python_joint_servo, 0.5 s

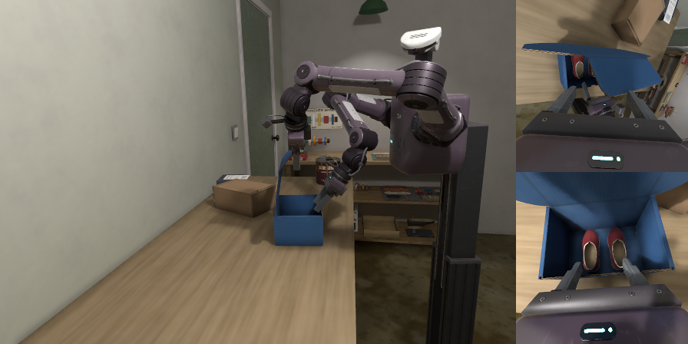R joints 112 -17 -113 100 -76 -17 30, 437 108 108, 61 -3 -79, -5 -100 0, 76. L joints 132 51 -118 91 -70 51 -44, 510 198 311, -2 -55 -84, -5 -84 55, 95. Torso joints 941. Base. Camera 545 1281 519, 8 -97 -23, -100 -7 -5
right.servo_j([1.957, -0.298, -1.971, 1.741, -1.327, -0.302, 0.526])
right.gripper.move(0.076)
left.servo_j([2.303, 0.896, -2.066, 1.595, -1.219, 0.892, -0.767])
left.gripper.move(0.095)
torso.move(0.941)
base.move(0.000, 0.000, 0.000)

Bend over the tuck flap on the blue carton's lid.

right.servo_j([1.959, -0.293, -1.969, 1.748, -1.327, -0.301, 0.526])
left.servo_j([2.194, 1.024, -2.086, 1.789, -1.102, 0.720, -0.708])
left.gripper.move(0.094)
torso.move(0.940)
